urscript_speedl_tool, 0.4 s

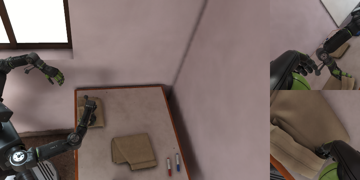R -183 1612 975, -57 78 -27, 70 63 33, 95, tips 15 -8 124, 20 102 125, 4 102 125, -12 102 122, -28 100 105. L -379 1292 1064, 32 94 -13, -88 35 33, 55, tips 15 -12 125, 21 -81 126, 4 -82 125, -12 -82 122, -28 -84 109. Base. Camera 1673, 10 77 63, 99 -13 0

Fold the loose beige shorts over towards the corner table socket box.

speedl(in_tool([0.012, -0.016, 0.011, 0.00, 0.00, 0.00]), a=5) # right
rq_move(4) # right
set_thumb([0.000, 0.000, 0.000]) # right
set_index([0.000, 0.000, 0.000]) # right
set_middle([0.000, 0.000, 0.000]) # right
set_ring([0.000, 0.000, 0.000]) # right
set_little([0.000, 0.000, 0.000]) # right
speedl(in_tool([0.000, 0.000, 0.000, 0.00, 0.00, 0.00]), a=5) # left
rq_move(110) # left
set_thumb([0.000, 0.000, 0.000]) # left
set_index([0.000, 0.000, 0.000]) # left
set_middle([0.000, 0.000, 0.000]) # left
set_ring([0.000, 0.000, 0.000]) # left
set_little([0.000, 0.000, 0.000]) # left
set_base([0.000, 0.000, 0.000])
